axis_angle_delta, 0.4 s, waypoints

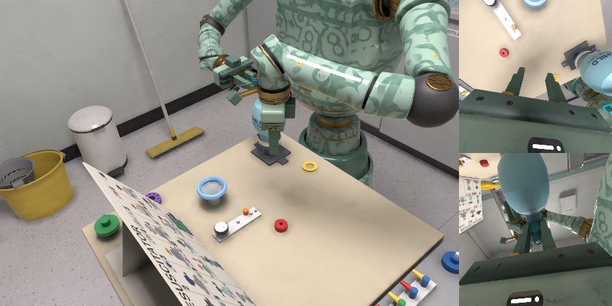R 332 -6 206, -1 100 -3, -100 -1 2, 21. L 430 182 170, -1 -1 -100, -71 -70 1, 44. Base. Camera 881 707 712, -41 -66 -63, -80 59 -10

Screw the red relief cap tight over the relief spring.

right position: 0.0 0.0 0.0; rotation: 0.32 -0.83 -0.45 0.2; gripper: 0.0
left position: 5.1 6.6 -8.6; rotation: 0.00 -0.02 1.00 27.0
base: 0.0 0.0 0.0
